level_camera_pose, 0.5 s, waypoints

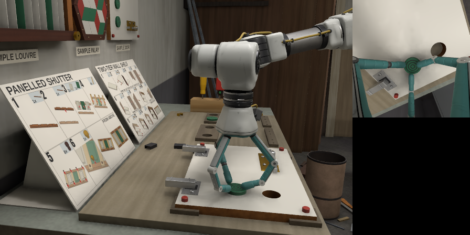R 126 336 670, 0 100 0, 30 0 -95, 31, tips 0 -22 167, 19 11 167, -19 11 167. Base. Camera 360, 0 23 97, 100 -1 0
R532584418500600500530500405031t500500500i500500500m500500500 B500500500

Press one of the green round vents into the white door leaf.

R533586417500600500530500405031i501499500
